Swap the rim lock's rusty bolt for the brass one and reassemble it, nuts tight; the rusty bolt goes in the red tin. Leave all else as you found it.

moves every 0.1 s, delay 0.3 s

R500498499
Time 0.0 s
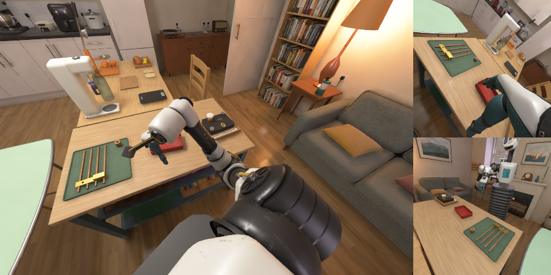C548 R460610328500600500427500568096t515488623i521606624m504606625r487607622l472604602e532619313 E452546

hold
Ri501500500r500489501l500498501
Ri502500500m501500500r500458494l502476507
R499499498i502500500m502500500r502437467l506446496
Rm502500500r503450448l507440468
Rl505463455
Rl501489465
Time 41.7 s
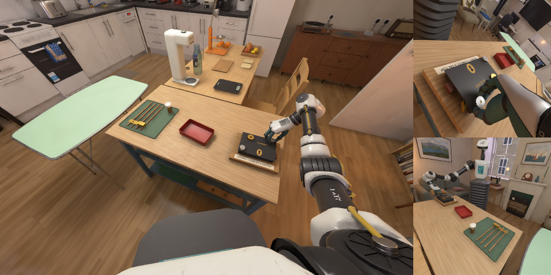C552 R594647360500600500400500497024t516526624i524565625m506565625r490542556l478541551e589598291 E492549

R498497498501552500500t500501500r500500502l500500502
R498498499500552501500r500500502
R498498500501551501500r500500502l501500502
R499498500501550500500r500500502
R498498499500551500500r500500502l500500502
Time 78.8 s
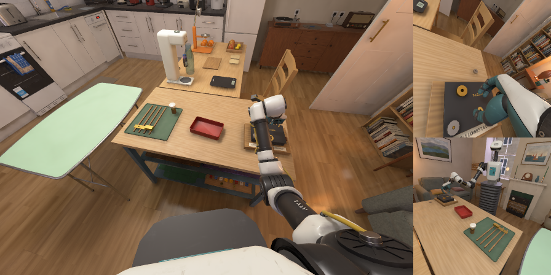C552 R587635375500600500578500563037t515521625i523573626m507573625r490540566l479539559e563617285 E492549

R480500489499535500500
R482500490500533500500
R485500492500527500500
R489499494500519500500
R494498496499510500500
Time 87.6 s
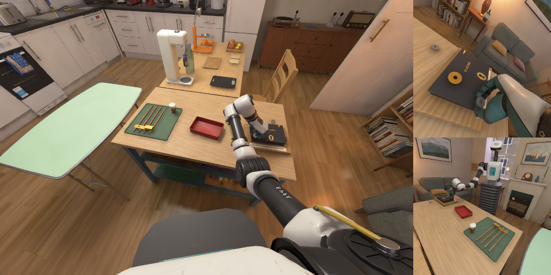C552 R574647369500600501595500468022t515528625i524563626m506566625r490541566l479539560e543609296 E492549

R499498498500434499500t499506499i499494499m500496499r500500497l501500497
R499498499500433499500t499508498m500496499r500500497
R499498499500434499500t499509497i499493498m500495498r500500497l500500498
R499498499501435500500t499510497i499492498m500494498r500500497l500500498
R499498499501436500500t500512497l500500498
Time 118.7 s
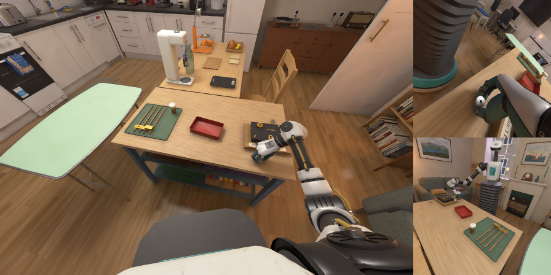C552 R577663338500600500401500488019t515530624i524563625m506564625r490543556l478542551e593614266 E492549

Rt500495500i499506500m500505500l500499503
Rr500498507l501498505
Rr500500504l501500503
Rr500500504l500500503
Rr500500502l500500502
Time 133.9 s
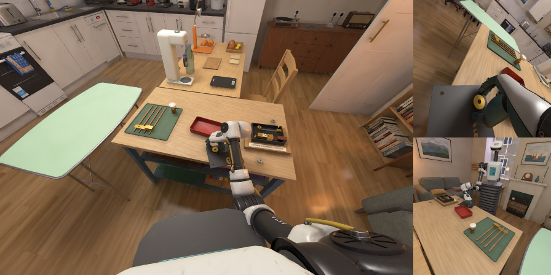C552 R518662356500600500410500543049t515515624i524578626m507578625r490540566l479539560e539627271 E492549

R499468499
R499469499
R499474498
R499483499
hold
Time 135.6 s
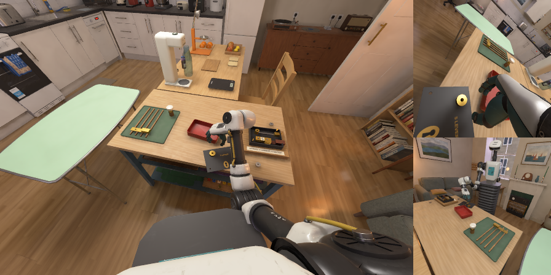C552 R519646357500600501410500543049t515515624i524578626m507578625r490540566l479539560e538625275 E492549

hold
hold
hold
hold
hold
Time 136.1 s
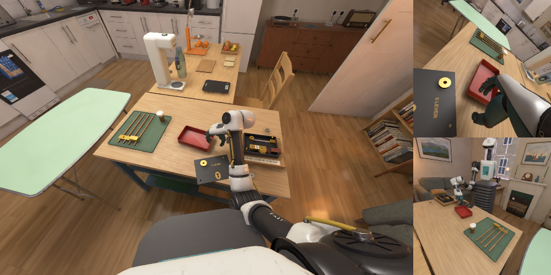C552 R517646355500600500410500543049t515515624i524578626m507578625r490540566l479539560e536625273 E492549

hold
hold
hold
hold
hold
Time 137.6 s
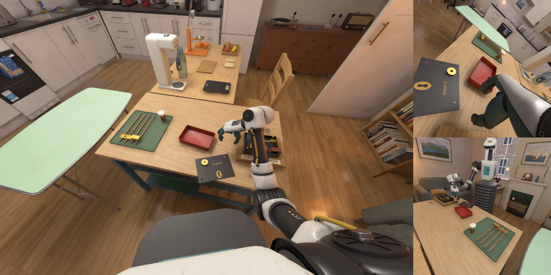C552 R537641355498600501407498537056t515511624i524582626m507582625r490540566l479539560e558624276 E492549

R566499494501494502500
R567499494500494502500
R567498495500494502500
R564498494500494502500
R558498495501494502500
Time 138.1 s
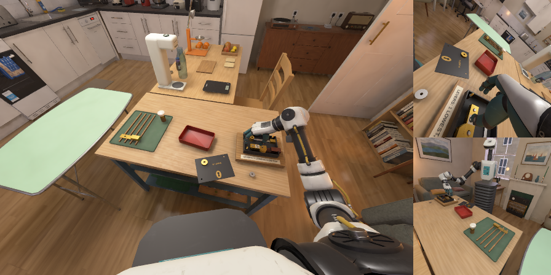C552 R569641352495600502404495527057t515511624i524583626m507582625r490540566l479539560e593612271 E492549

R546498495501495501500
R532498496500497501500
R516498497
hold
hold
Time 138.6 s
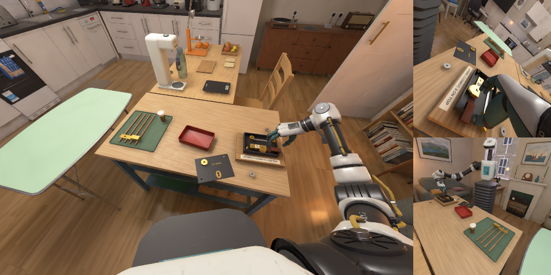C552 R594641350492600502402491519057t515511624i524583626m507582625r490540566l479539560e607598270 E492549

hold
hold
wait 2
R499505499
R499513499
R499518498501500500500
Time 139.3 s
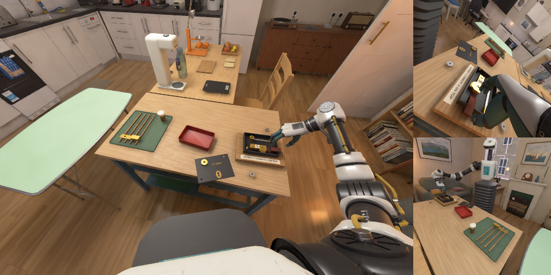C552 R599641349491600501402491518057t515511624i524583626m507582625r490540566l479539560e608597271 E492549

R499519498
R499518498
R499517499
R499513499
R499509499
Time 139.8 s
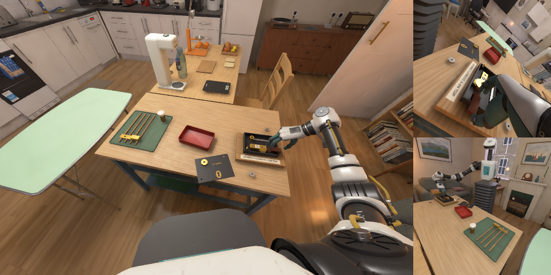C552 R599647349491600502402491518057t515511624i524583626m507582625r490540566l479539560e606599271 E492549

hold
hold
R499498499
Rt500505500i500495500m500495500
hold
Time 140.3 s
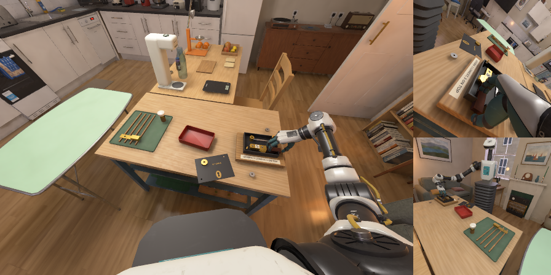C552 R599654349491600502402491518057t515511624i524583626m507582625r490540566l479539560e603602272 E492549

Rt500505500i500495500m500495500
Rt500504500i500501500m500501500
Rt500504500
Rt500506499i500496499m499496499l500500499
Rt501520496i499487498m499488497r500501498l500500498
Rt503533490i498481496m499481495r500500497l501500497
Rt503536488i498480496m499481494r500500497
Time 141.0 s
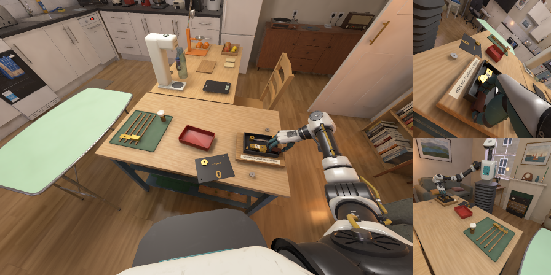C552 R599654349491600502402491518049t515516625i524580626m507580625r490540566l479539560e603602272 E492549

Rt503537488i498479496m499480495r500500497l501500497
Rr500500497
Rr500500497l500500498
Rm500480494r500500497l500500498
hold
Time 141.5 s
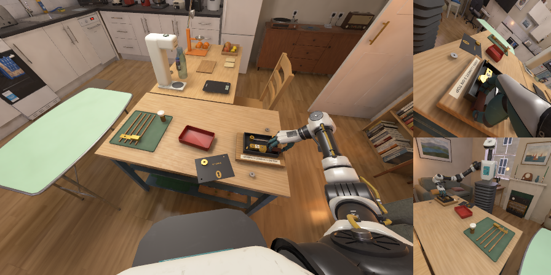C552 R599654349491600502402491518044t515519624i523578625m506578625r490540562l479539556e603602272 E492549

Rr500501497l500501498
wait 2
R500496499500500501500r499501499l500501499
R500494499500500502500
R500490499501500503500
R500486499r500501499l500501499
R500483498
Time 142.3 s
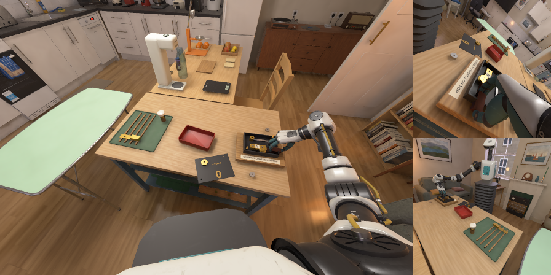C552 R599654349491600502402491518044t515519624i523578625m506578625r490541557l479540552e603602272 E492549

R500482498
R500482498
R500481499
R500484499
hold
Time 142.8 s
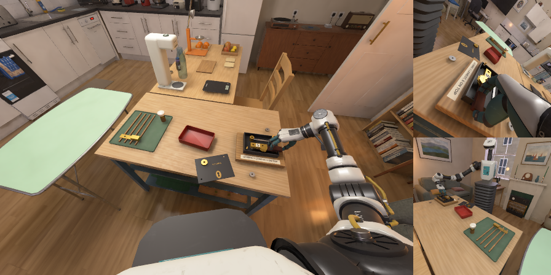C552 R599650349489599502402489518044t515519624i524578626m506578626r490542556l478542551e605600271 E492549

hold
R498497499
hold
R498496498500500502500
hold
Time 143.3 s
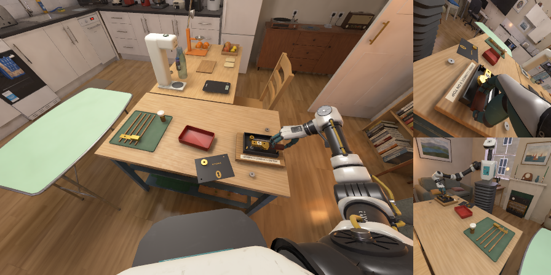C552 R599645349490599503402489518044t515519624i524578626m506578626r490542556l478542551e607598270 E492549

R499496498
hold
R499493499
R499486499
R499479499501500502500
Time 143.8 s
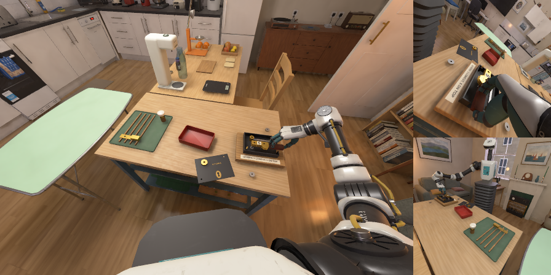C552 R599645349489599502402489518044t515519624i524578626m506578626r490542556l478542551e607598270 E492549

R499475499
R499476499
R499478499
R499484499
R499490498
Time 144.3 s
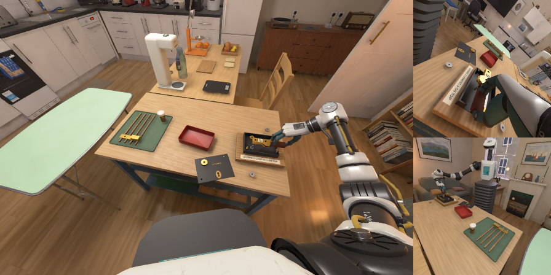C552 R599639349488599503402488518044t515519624i524578626m506578626r490542556l478542551e609596270 E492549

hold
R499496498
R499496499
hold
hold
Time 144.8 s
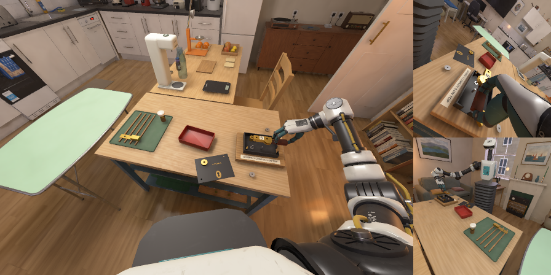C552 R599635349488599503402488518044t515519624i524578626m506578626r490542556l478542551e611594269 E492549

B500500501
B501501502
hold
B501502502
B501503503
B501503504
B501503504
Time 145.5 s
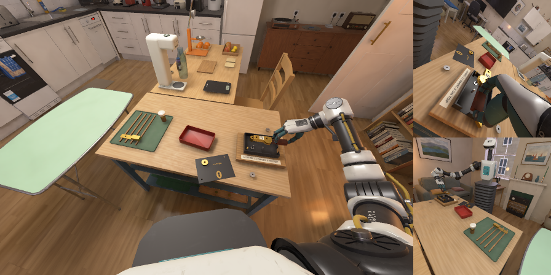C552 R599635349488599503402488518044t515519624i524578626m506578626r490542556l478542551e610594270 E492549

B501503505
B502504505
B502504505
B502504506
B502504506
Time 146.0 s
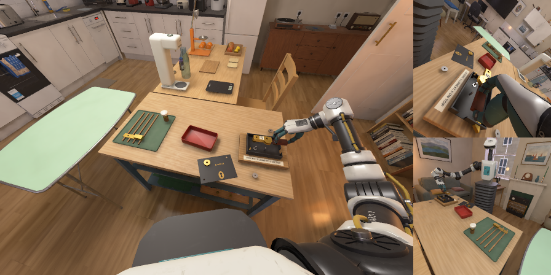C552 R599635349488599503402488518044t515519624i524578626m506578626r490542556l478542551e610594270 E492549

Rm500479492r500501500 B502505506
B502505507
B502505507
B503505507
B503505507
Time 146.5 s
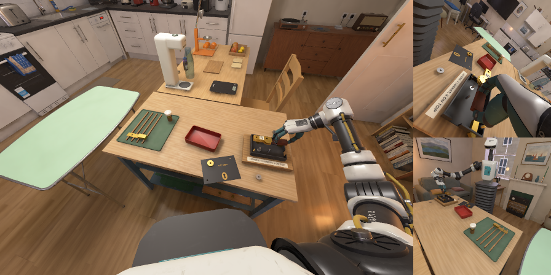C552 R599635349488599503402488518044t515519624i524578626m507578626r490542556l478542551e610594270 E492549

B503505508
B502505507
B502506507
B502505507
B502505507
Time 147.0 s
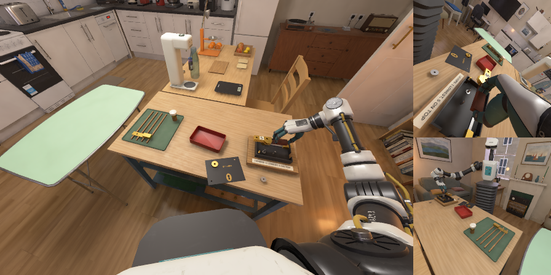C552 R599635349488599503402488518044t515519624i524578626m507578626r490543556l478542551e611594269 E492549

B502505506
B502505506
B502504506
B502504506
B502504506
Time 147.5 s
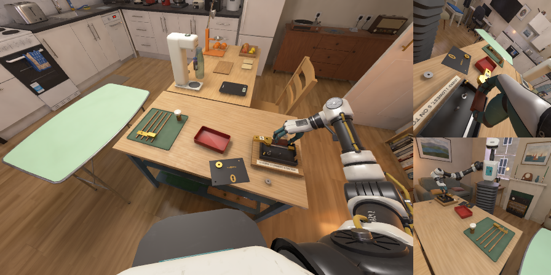C552 R599635349488599503402488518044t515519624i524578626m507578626r490543556l478542551e610594270 E492549

B502504505
B502503505
Rt505536487 B502503504
B501503504
B501502503
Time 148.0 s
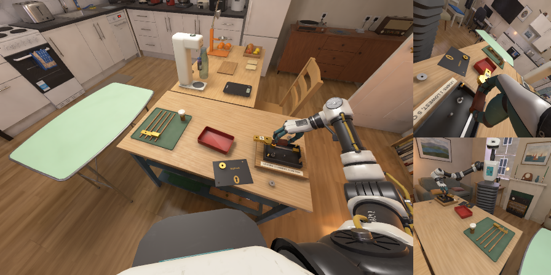C552 R599635349488599503402488518044t515519624i524578626m507578626r490543556l478542551e611594269 E492549

B501502503
hold
B500501501
hold
hold
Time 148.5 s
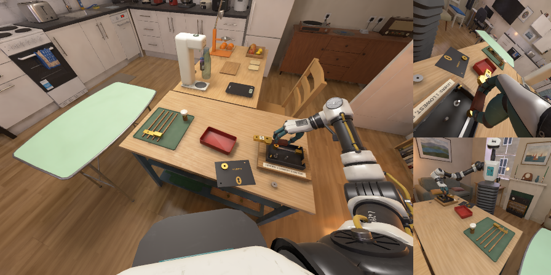C552 R599635349488599503402488518044t516519624i524578626m507578625r490543556l478542551e611594269 E492549

B500501501
hold
B501501502
Rt503536488 B501501502
B501502503
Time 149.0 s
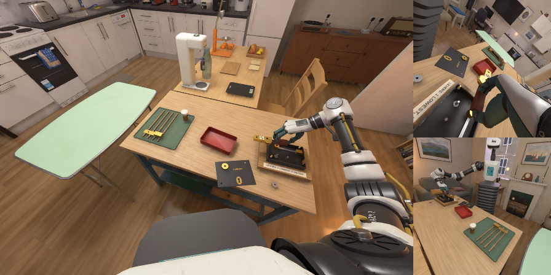C552 R599635349488599503402488518044t516519624i524578626m507578625r490543556l478542551e610594270 E492549

B501503503
B502503504
B502503504
B501503505
B501504505
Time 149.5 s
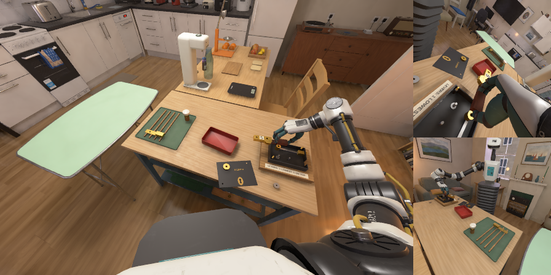C552 R599635349488599503402488518044t516519624i524578626m507578625r490543556l478542551e610594269 E492549

B502504506
B502505506
B502505507
B502505507
B503505507
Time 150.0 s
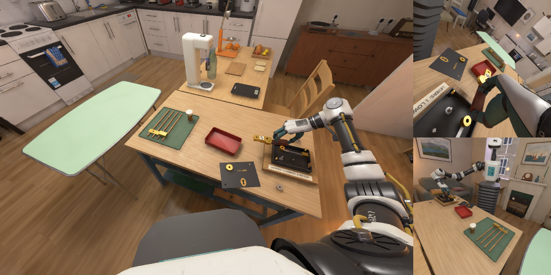C552 R599635349488599503402488518044t516519624i524578626m507578625r490543556l478542551e611594269 E492549

B503505506
B502505507
B502505507
B502505507
B503505507
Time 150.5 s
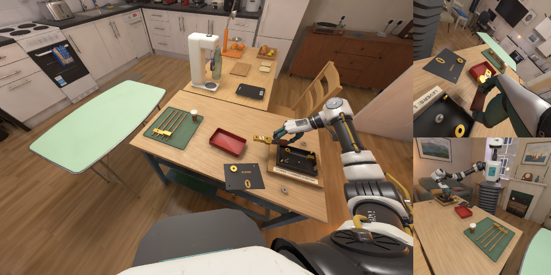C552 R599635349488599503402488518044t516519624i524578626m507578625r490543556l478542551e611594269 E492549

B502505507
B502505507
Rt502536488 B502505507
B503505507
B502504506
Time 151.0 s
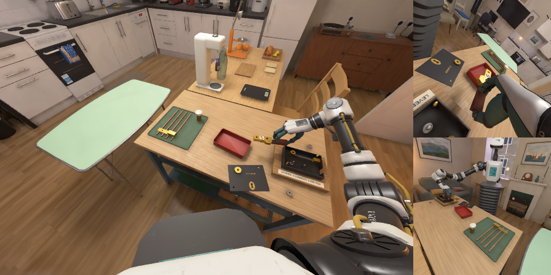C552 R599635349488599503402488518044t516519624i524578626m507578625r490543556l478542551e610594270 E492549

B502504505
B502504505
B502504505
B501503505
B501503504
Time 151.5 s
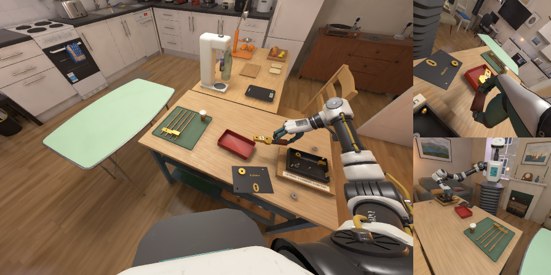C552 R599635349488599503402488518044t515519624i524578626m507578625r490543556l478542551e611594269 E492549

B501502503
B501502503
B501502503
hold
hold
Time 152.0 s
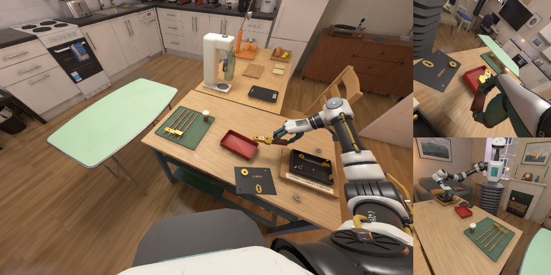C552 R599635349488599503402488518044t515519624i524578626m507578625r490543556l478542551e611594269 E492549

hold
B500500501
B500501501
B501501502
B501502502
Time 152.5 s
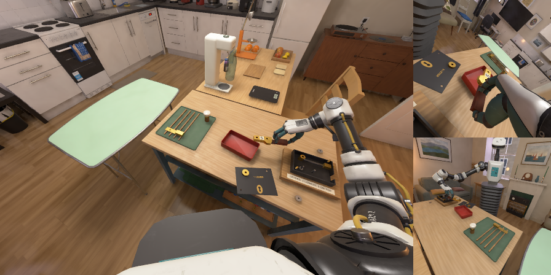C552 R599635349488599503402488518044t515519624i524578626m507578625r490543556l478542551e611594270 E492549

B501502503
B501503503
B501503504
B501503504
B502503505
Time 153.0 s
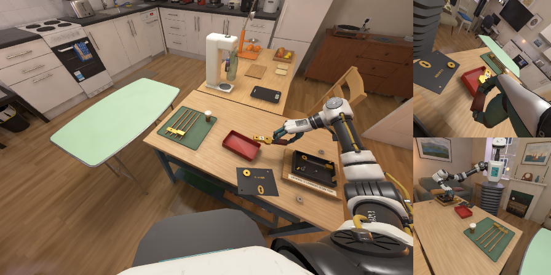C552 R599635349488599503402488518044t515519624i524578626m507578625r490543556l478542551e611594269 E492549

B502504506
B502505506
B502505506
B502505506
Rt504536489m498479492 B502505507
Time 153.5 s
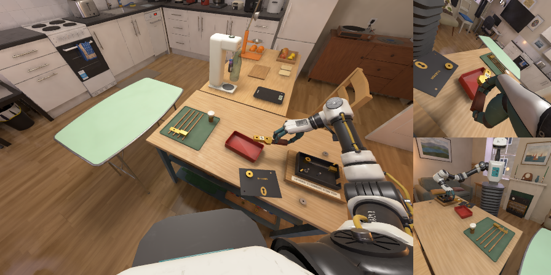C552 R599635349488599503402488518044t515519624i524578626m507578625r490543556l478542551e610594270 E492549

B502505507
B503505507
B503505507
B503505507
B502505507
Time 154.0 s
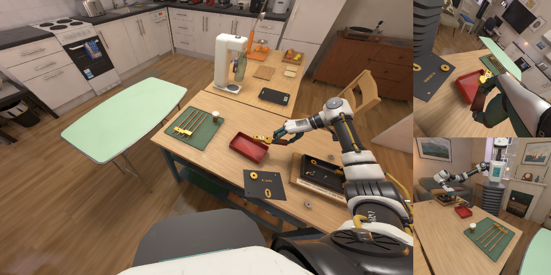C552 R599635349488599503402488518044t515518624i523577626m506577625r490543556l478542551e611594269 E492549

B502505507
B502505507
B502504506
B502504506
B502504506
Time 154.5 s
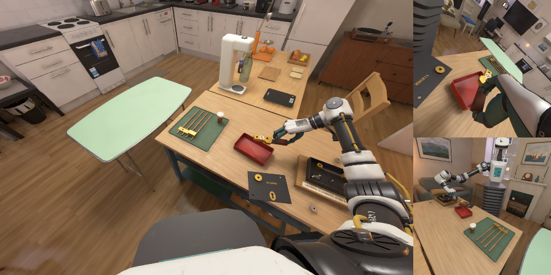C552 R599635349488599503402488518044t515518624i523577626m506577625r490543556l478542551e611594269 E492549

B502504505
B501503505
B501503504
B501503504
B501503503
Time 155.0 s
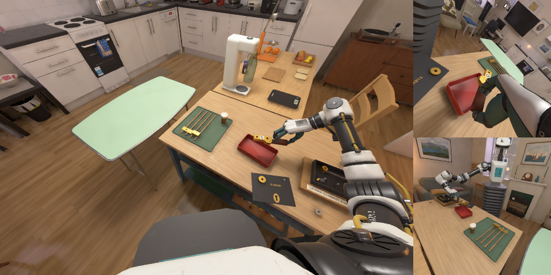C552 R599635349488599503402488518044t515518624i523577626m506577625r490543556l478542551e611594269 E492549

hold
B501501502
hold
hold
hold
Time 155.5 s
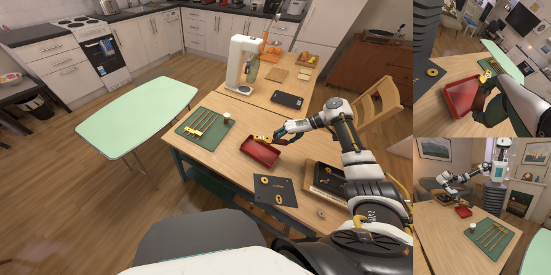C552 R599635349488599503402488518044t515518624i523577626m506577625r490543556l478542551e611594269 E492549

Rt502537488 B501500501
hold
B501501502
B502502503
B502502503
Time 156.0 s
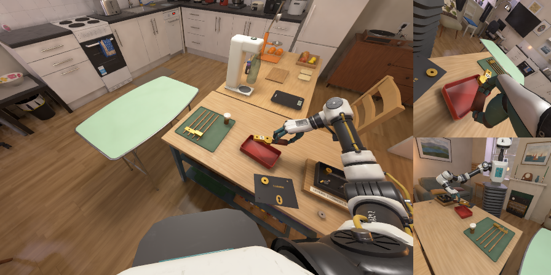C552 R599635349488599503402488518044t515518624i523577626m506577625r490543556l478542551e610594270 E492549

B502502504
B503502504
B503502505
B503502505
B504503506
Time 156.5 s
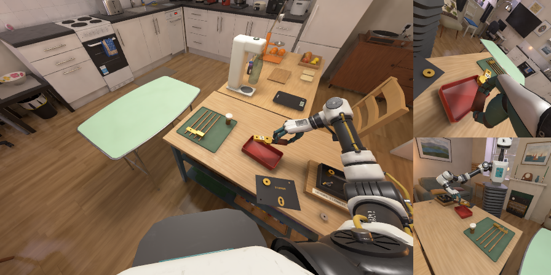C552 R599635349488599503402488518044t514518624i523577626m506577625r490543556l478542551e611594269 E492549

B504503506
B504503506
B504503506
B505503507
B505503507
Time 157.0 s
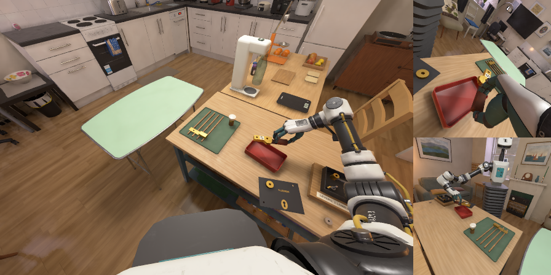C552 R599635349488599503402488518044t514518624i523577626m506577625r490543556l478542551e611594269 E492549

B505503507
B504504507
B504504507
Rt505537488 B504504507
B505503507
